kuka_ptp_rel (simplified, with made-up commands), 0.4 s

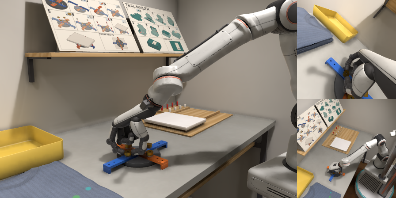R joints -61 18 106 -51 36 58, 414 524 24, 0 0 -100, 90 43 0, 5, tips 15 48 155, 33 84 157, 9 63 99, -14 59 88, -31 58 80. Torso joints 368. Base. Camera -263 913 358, 81 -56 -18, -57 -82 0

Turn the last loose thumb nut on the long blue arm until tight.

GRIP(5.8)
SET_thumb({thumb_x 3.7, thumb_y -7.1, thumb_z 2.2})
SET_index({index_x -5.1, index_y 6.2, index_z 3.1})
